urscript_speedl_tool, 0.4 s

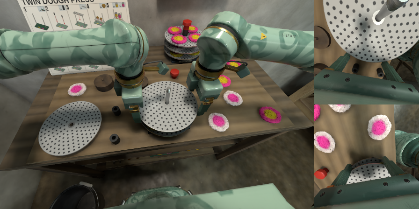R 133 342 248, 2 100 0, 13 0 -99, 91. L -67 342 222, -2 100 -1, 13 -1 -99, 92. Base. Head -7 56. Camera 429, 0 83 56, 100 0 0

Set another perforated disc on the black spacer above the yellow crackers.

speedl(in_tool([0.016, 0.001, 0.005, 0.00, 0.00, 0.00]), a=5) # right
rq_move(45) # right
speedl(in_tool([-0.014, 0.000, 0.008, 0.00, 0.00, 0.00]), a=5) # left
rq_move(43) # left
set_base([0.000, 0.000, 0.000])
set_head([0.00, 0.00])
